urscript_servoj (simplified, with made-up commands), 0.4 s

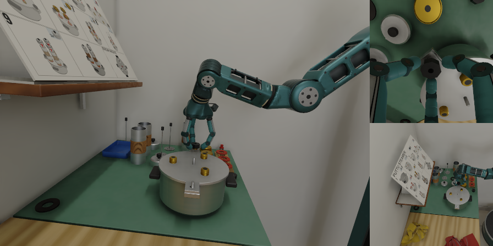R joints -2 40 67 -38 -93 -112, 605 -49 129, 0 0 -100, -30 96 0, 36, tips 0 -27 152, 23 14 152, -22 13 153. Torso joints 726. Base. Camera 632 569 341, 2 -97 -22, -100 -4 7
servoj([-0.0351, 0.6925, 1.1629, -0.6666, -1.6288, -1.9550])
rq_move(192)
set_thumb([0.000, -0.027, 0.152])
set_index([0.023, 0.014, 0.152])
set_middle([-0.022, 0.013, 0.153])
set_torso([0.726])
set_base([0.000, 0.000, 0.0000])

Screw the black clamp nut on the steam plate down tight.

servoj([0.0491, 0.5402, 1.4430, -0.2271, -1.3180, -2.8119])
rq_move(207)
set_thumb([0.000, -0.023, 0.153])
set_index([0.020, 0.012, 0.152])
set_middle([-0.017, 0.010, 0.153])
